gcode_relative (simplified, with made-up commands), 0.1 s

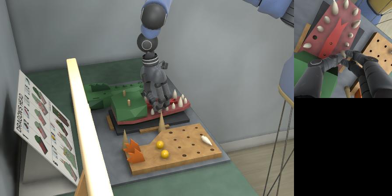R 688 -109 94, -11 5 -99, -58 80 11, 0, tips 0 -12 176, 15 15 179, -15 4 175. Base. Camera 870 1090 809, -10 -87 -49, -99 13 -3

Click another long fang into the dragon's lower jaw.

G91 G1 X-0.1 Y0.2 Z-2.4
